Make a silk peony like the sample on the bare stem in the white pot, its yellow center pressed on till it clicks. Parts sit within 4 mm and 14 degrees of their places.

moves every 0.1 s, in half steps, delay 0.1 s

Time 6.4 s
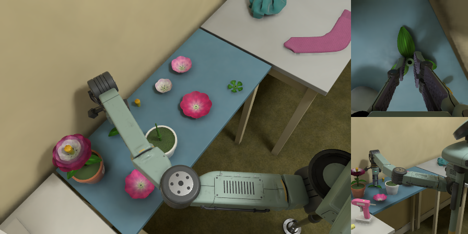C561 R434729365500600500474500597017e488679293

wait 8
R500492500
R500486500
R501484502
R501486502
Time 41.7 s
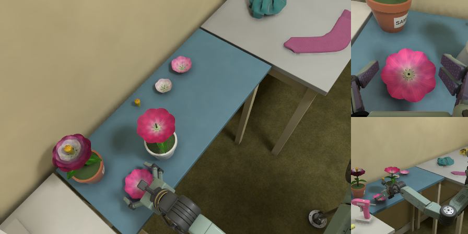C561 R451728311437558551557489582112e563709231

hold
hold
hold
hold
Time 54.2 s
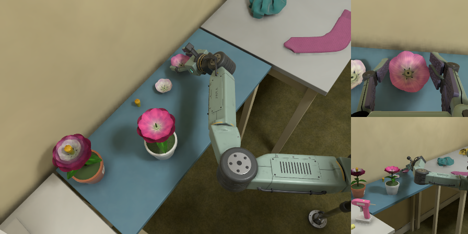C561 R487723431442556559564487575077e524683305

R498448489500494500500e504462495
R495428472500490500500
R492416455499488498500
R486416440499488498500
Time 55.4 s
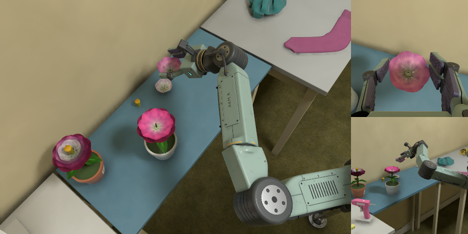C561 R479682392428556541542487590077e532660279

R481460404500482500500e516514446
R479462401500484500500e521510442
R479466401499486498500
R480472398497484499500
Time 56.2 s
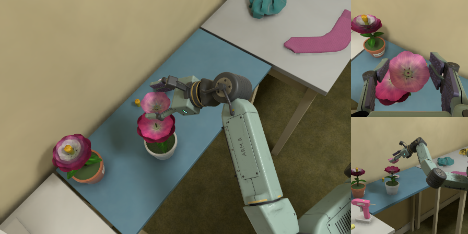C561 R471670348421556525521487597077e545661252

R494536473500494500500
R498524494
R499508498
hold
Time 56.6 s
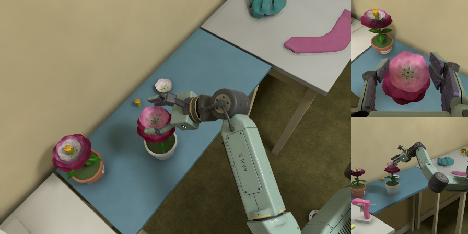C561 R470675342420556522518487597077e548665247

hold
R501504502
R501508502
R500512500
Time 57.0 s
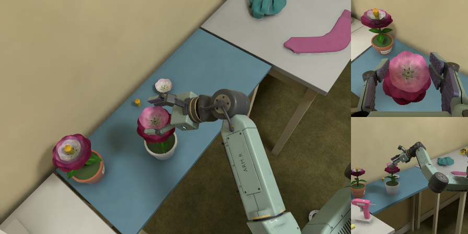C561 R470676342420556522518487597077e548665247

R500512500
R500510500
R500508500
R500506500
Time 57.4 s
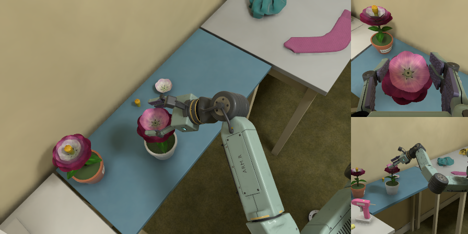C561 R470678342420556522518487597077e548667246

hold
hold
hold
R500510500
R500518500500500500514
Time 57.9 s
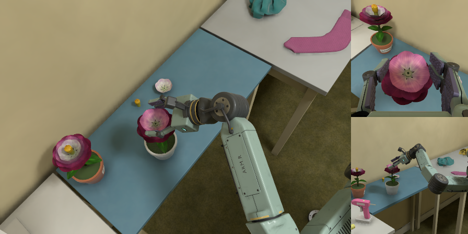C561 R470679342420556522518487597077e548667246

hold
hold
R502500499
hold
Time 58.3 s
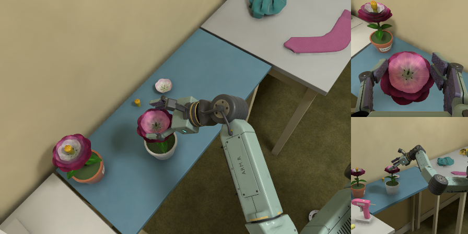C561 R470681342420556522518487597088e548668246

hold
hold
hold
R496478501
R488458508500502500487
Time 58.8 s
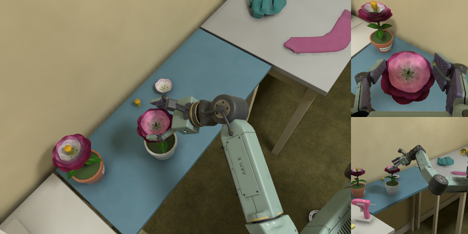C561 R470681342420556522518487597091e548668246

R473454532500504500500
R460466558500506500500
R464492579500510500500
R476514593502510499500
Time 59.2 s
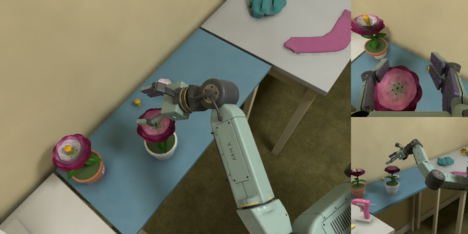C561 R463672351421556525522487597078e543664253

R486532594503510501500
R493540594501512502500
R499548588500512500500
R501554588502512499500e474520551
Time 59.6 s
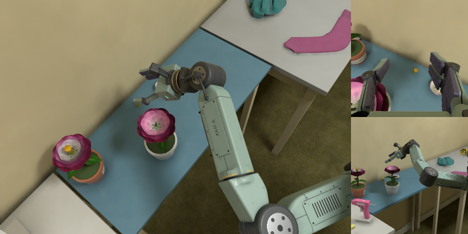C561 R461679372424557532530486595078e535666267

R505558583503512501500
R509564581503512501500
R512570576501512502500
R515574569500512500500
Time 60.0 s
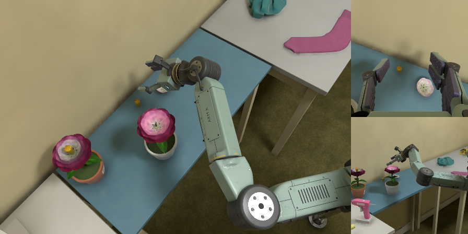C561 R462692390427557539537485592078e529671278

R520578561502512499500
R521582553502512499500
R525582541503510501500
R528584532502508499500e495544513
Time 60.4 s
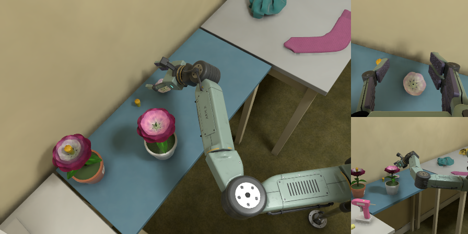C561 R466710403431557545545485588078e526681286

R521568517500506500500e498532504
R514546507500504500500e499526496
R508524502e499516496
Re499506498
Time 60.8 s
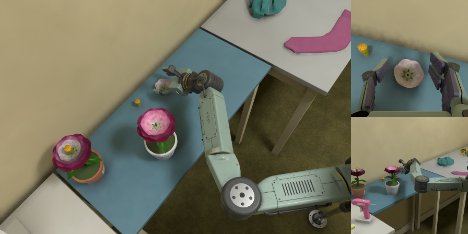C561 R470722406433556548548484586078e525689287

hold
hold
hold
hold
R498510501
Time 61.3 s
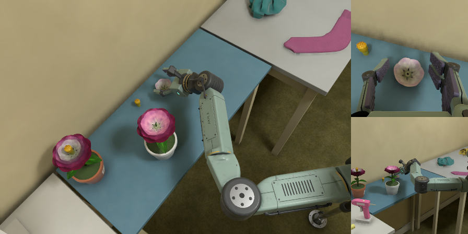C561 R470723406433557548548484586078e525690287

R498518504
R499520503
R500516500
hold
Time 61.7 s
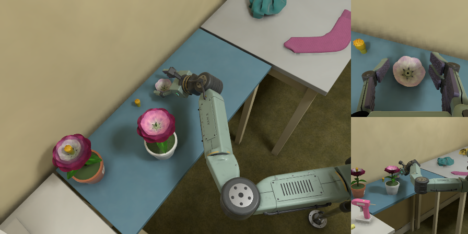C561 R470726407433557548548484586078e525691288

hold
hold
R500500500500502500482
hold
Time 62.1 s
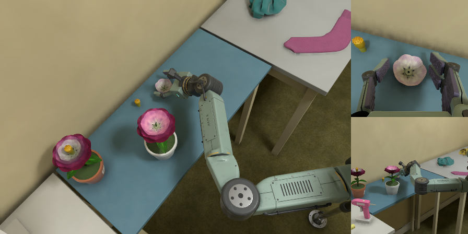C561 R470727406433557548548484586078e525692288

R500500500500500500500
hold
hold
hold
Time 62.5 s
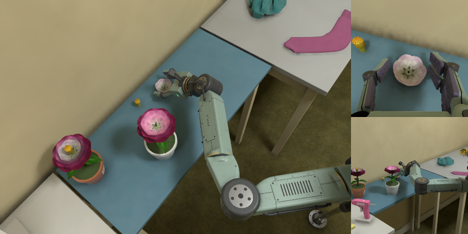C561 R470727406433557548549484586077e525692287

hold
hold
hold
hold
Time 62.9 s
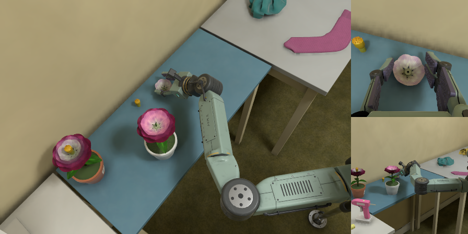C561 R470727406433557548549484586061e525692287

hold
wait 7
R500494500
R500486500
R500480500
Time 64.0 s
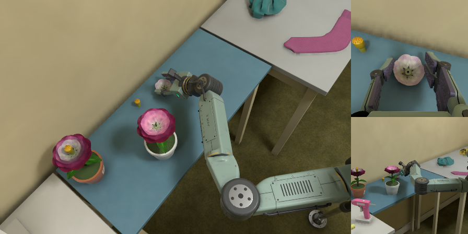C561 R470727406433557548549484586060e525692287

R500480500
hold
hold
hold
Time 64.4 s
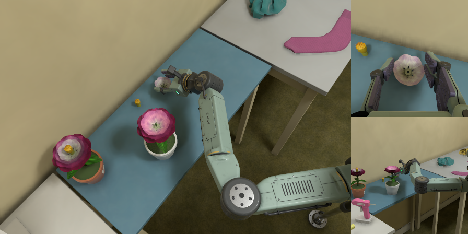C561 R470723406433557548549484586060e525690287

hold
R499472498500498500500
R499442496500494500500e501458502
R500418486500492500500
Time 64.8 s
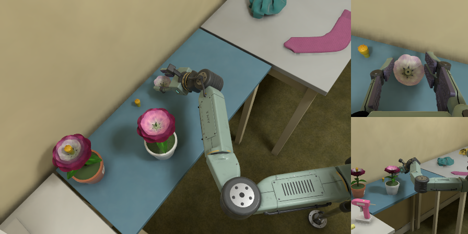C561 R470721406433557548548484586060e525689288

R500402476500490500500
R500400461500488500500
R500402450500488500500
R498412436500488500500
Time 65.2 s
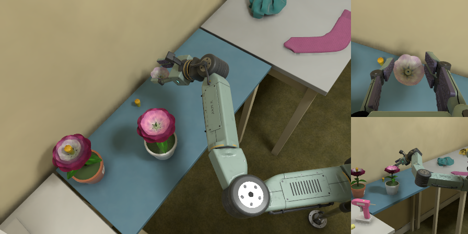C561 R470701401429556543542484590060e527677286

R500418428500486500500e520452455
R499426416500486500500e525454447
R500438411500486500500
R499448402500486500500
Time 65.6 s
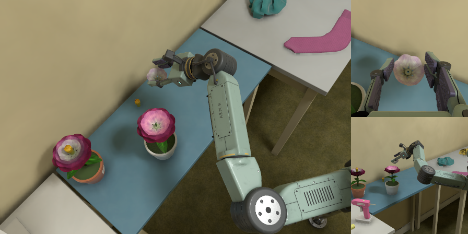C561 R470681383425556535532484593060e531667276

R500454399500486500500
R500464396499486498500
R500472392499488498500
R498484390498488501500
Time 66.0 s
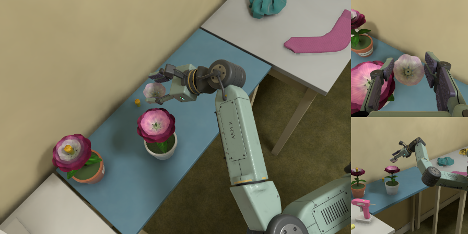C561 R470672360422556527522484596060e538663262

R500498399498490501500
R500520432500492500500
R499534469
R497528492
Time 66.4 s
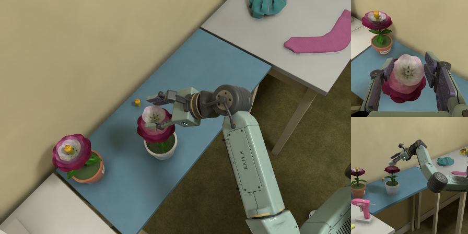C561 R471673343420556523516484597060e547666248

hold
hold
R500498500499500498500
R500500500
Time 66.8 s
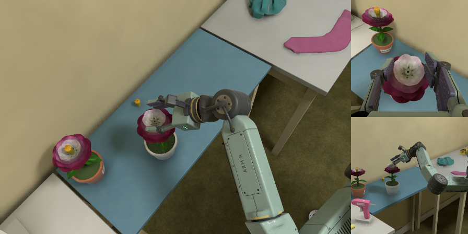C561 R470675342420556522516484597060e547668247

hold
hold
R500504500
R500510500
R500512500
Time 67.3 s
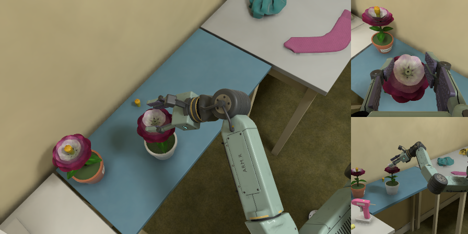C561 R470676342421557522516484597060e547668247

R500512500
R500512500
R500512500500500500513
R500508500
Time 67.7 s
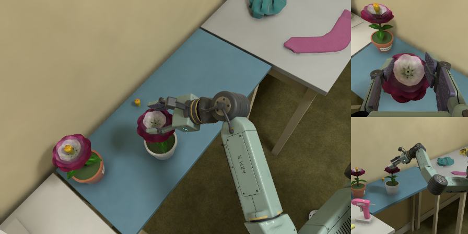C561 R470678342421557522516484597060e547669246

R500504500
hold
hold
hold
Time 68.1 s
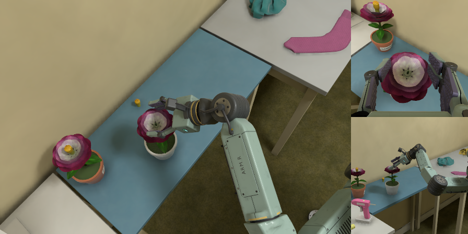C561 R470679342421557522516484597073e547670246

R495480511
R488464525498500501464
R473474557496502501500
R458492584496504501500
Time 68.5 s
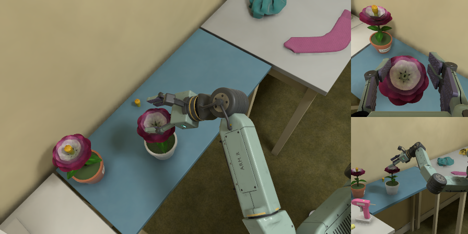C561 R469675345421557522516485598071e545667249

R453514594496504501500
R454526596494504502500
R456540592492504503500
R458554584492504503500
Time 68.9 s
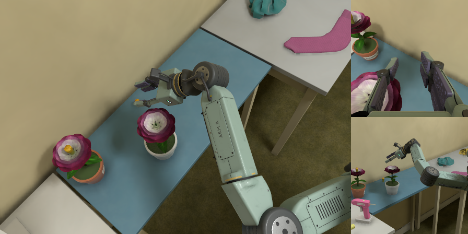C561 R461676361421558522518488598044e535664268

R460568577494506502500
R466578568494506502500
R474590554494506502500
R480598542494506502500e486538536
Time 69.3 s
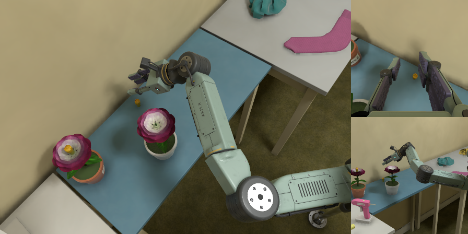C561 R452689379422558521522494597037e528670284

R484604530494504502500
R492602520496504501500
R497586509
R499558503498502501500
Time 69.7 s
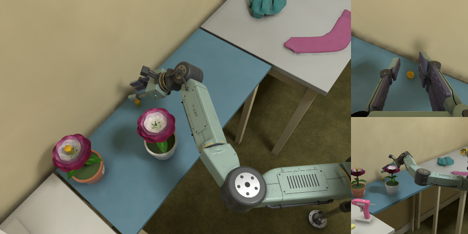C561 R447713388422559521525499597037e525679290

R500530500
R500510500
hold
hold
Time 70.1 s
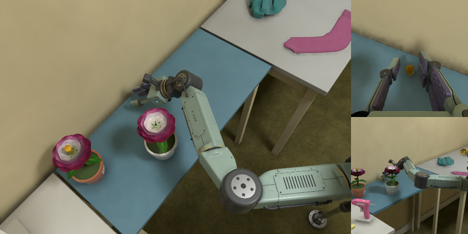C561 R447721389422559521526500597037e525683291

R500514500
R503526501
R503528501
R500524500
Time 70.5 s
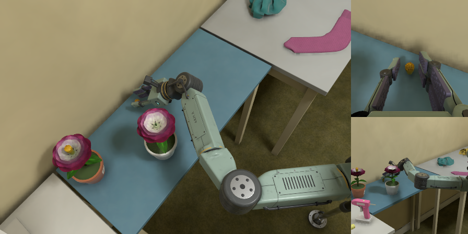C561 R447724389422559521526500597037e525685291

R500514500
hold
hold
R500500500500500500476
hold
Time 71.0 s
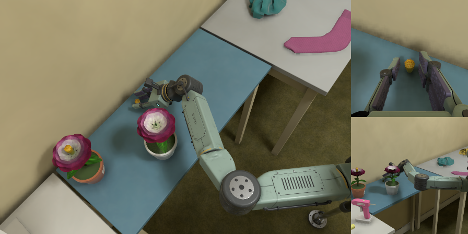C561 R447727389422559521526500597037e525686291

hold
hold
hold
hold
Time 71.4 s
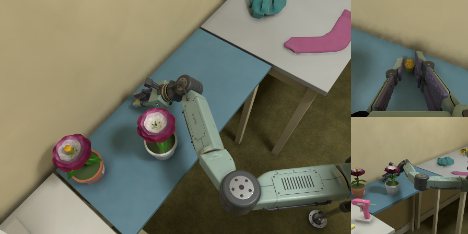C561 R447727389422559521526500597020e525687291

hold
hold
R500500500500500500490
hold
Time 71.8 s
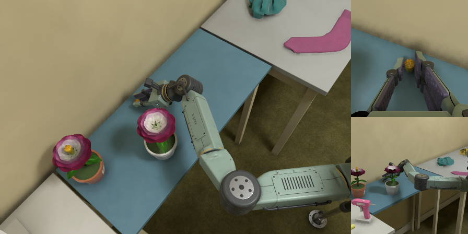C561 R447727389422559521526500597020e525686291

hold
hold
R500498500
R500488500
R500478500
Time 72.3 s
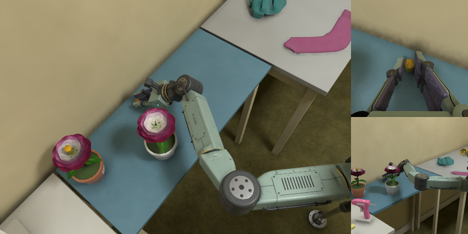C561 R447727389422559521526500597020e525686291

R500474500
R500476500
R500484500
hold
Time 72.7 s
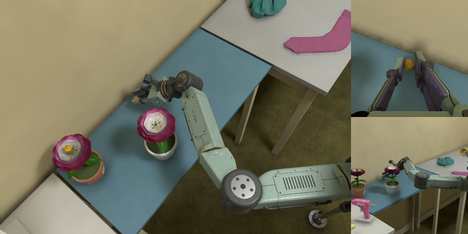C561 R447721389422559521526500597020e525684291

hold
hold
R502478499
R501452497
R504424492e505454497
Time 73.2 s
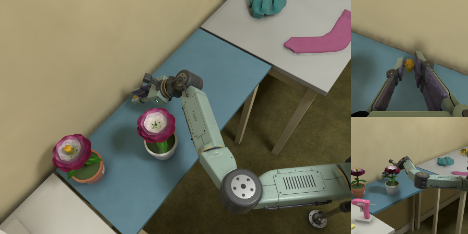C561 R447719389422559521526500597020e525683290

R507412486
R513406477
R517406467
R521412459
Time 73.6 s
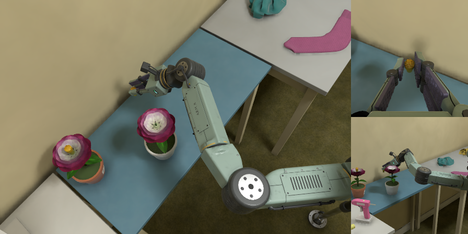C561 R449704386422559521526500597020e527673288

R526420449
R530428441
R535432433
R537444429
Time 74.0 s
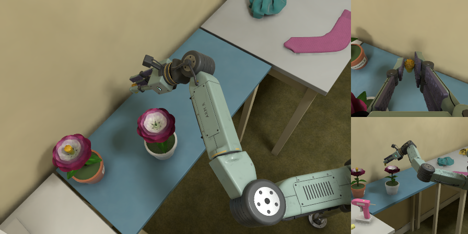C561 R455683375422559521526500597020e531664278

R540454423
R542462416
R544472415
R542486416
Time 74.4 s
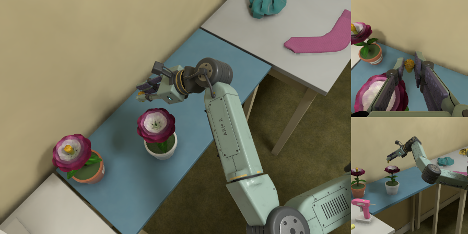C561 R463673360422558521526500596020e539660262

R538502424e547508430
R524520450
R510532479
R499528496
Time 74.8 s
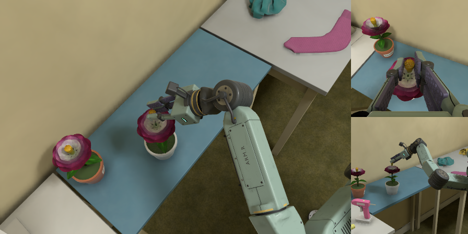C561 R472671343422558521526500596020e548661248

R499512498500502500500
hold
hold
R499504503
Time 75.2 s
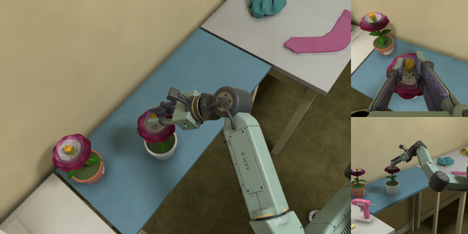C561 R472675342422559522527500596020e549663247

R499508503
R500512500
R500512500
R500510500
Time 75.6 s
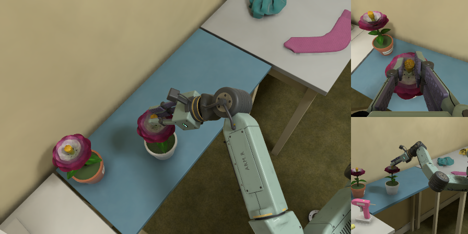C561 R472676342422559522527500596020e548664247

R500510500
hold
hold
hold
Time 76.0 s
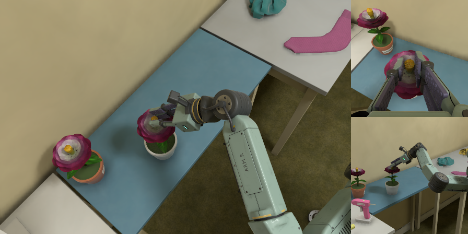C561 R472678342422559522527500596020e548665246

R500508500
R500516500
R500520500
R500524500
